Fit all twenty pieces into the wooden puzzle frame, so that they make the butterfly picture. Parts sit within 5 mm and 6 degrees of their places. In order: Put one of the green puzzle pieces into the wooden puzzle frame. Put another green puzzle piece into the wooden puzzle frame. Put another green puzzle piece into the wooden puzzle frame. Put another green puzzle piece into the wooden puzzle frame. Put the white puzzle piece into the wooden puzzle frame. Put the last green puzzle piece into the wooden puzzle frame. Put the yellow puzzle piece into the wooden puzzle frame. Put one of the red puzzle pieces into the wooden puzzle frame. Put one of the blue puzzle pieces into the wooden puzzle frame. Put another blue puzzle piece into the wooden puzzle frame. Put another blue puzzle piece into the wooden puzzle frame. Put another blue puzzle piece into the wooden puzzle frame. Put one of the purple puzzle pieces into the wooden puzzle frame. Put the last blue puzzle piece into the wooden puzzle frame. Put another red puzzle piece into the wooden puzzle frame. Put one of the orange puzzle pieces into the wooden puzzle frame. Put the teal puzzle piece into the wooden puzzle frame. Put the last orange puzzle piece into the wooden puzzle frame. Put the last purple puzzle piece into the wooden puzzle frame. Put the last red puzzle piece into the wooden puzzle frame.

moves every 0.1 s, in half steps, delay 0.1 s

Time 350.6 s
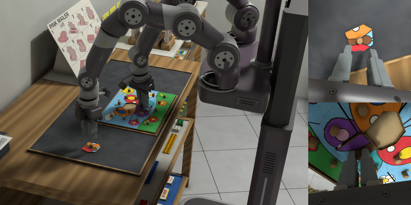C531 R497753672511598513425500566010e529639675 L452748603500600500565500424029e487630603

R502508501 L503530503
R504506499 L504530501
R504504499 L502528501
R504502499 L502522501
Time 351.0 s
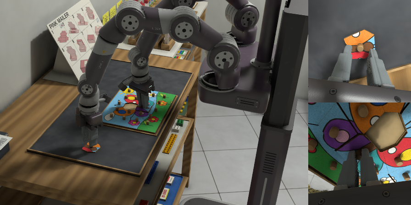C531 R497754672512598513425500566010e529640675 L452755603500600500565500424029e485636603

R504500499 L502514501
L502506501
R504500501 L502502501
hold
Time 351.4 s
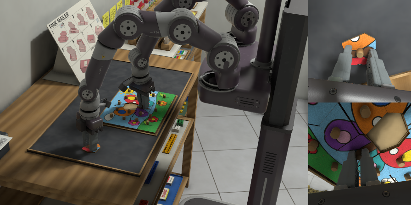C531 R498755671511598513425500566010e529641674 L452758603500600500565500424029e484638603

R502498501
hold
R502498501500500500510 L502496501500500500472
hold
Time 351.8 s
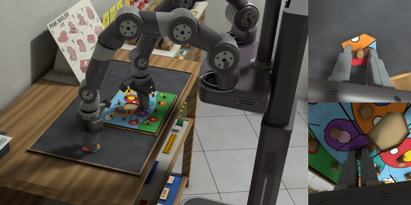C531 R498755671512598513425500566016e529641674 L452758603500600500565500424014e484638603

hold
hold
R501494502 L500492500
R502486501 L502478499
R502476501 L502466501
